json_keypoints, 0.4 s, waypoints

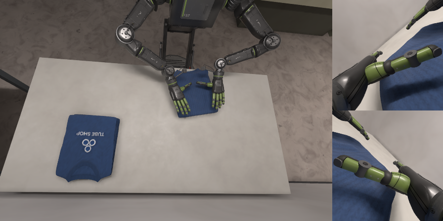R 564 -58 813, 35 17 -92, 83 41 39, 96, tips 123 3 33, 27 143 97, 4 152 103, -18 145 97, -39 125 83. L 521 153 816, 39 -1 -92, -92 4 -39, 96, tips 123 -3 33, 27 -142 99, 5 -151 105, -18 -142 100, -38 -125 83. Base. Camera 913 -240 1740, -31 10 -95, 1 100 10
{"right": {"points": [522.4, -79.0, 923.5, 516.1, -81.8, 790.4, 611.8, -34.3, 835.5], "thumb": [122.6, 3.4, 32.9], "index": [27.0, 143.4, 96.8], "middle": [4.5, 151.8, 103.5], "ring": [-17.8, 145.3, 97.2], "little": [-38.6, 125.3, 82.7]}, "left": {"points": [474.6, 154.3, 926.2, 467.5, 155.7, 793.1, 574.4, 150.6, 837.9], "thumb": [122.6, -3.1, 32.6], "index": [26.6, -141.6, 98.9], "middle": [4.7, -150.6, 104.5], "ring": [-17.5, -141.8, 99.9], "little": [-38.3, -125.1, 82.9]}, "base": [0.0, 0.0, 0.000]}

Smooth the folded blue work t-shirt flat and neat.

{"right": {"points": [460.5, -91.1, 913.0, 454.2, -93.9, 779.9, 550.0, -46.4, 824.9], "thumb": [122.7, 2.5, 32.5], "index": [27.0, 143.2, 96.9], "ring": [-17.7, 145.3, 97.2], "little": [-38.6, 124.9, 83.6]}, "left": {"points": [413.6, 141.1, 915.7, 406.7, 142.4, 782.7, 513.5, 137.4, 827.5], "thumb": [122.5, -2.7, 32.5], "index": [26.6, -141.5, 99.0], "middle": [4.6, -150.5, 104.7], "ring": [-17.7, -141.1, 100.6], "little": [-38.3, -124.8, 83.8]}, "base": [0.0, 0.1, 0.000]}
